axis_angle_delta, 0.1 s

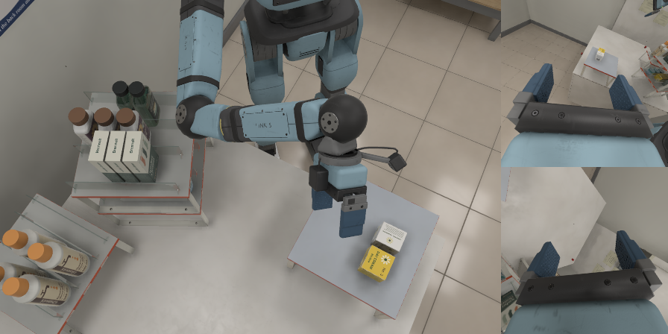R 765 -221 613, 70 -22 -68, 71 14 69, 94. L 363 482 579, 84 -50 -19, -50 -86 8, 94. Camera 912 -374 1296, -38 5 -92, 27 96 -6

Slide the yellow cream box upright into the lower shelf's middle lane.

right position: 0.4 1.1 -3.7; rotation: 0.89 0.34 -0.31 9.7; gripper: 7.5
left position: 0.0 0.0 0.0
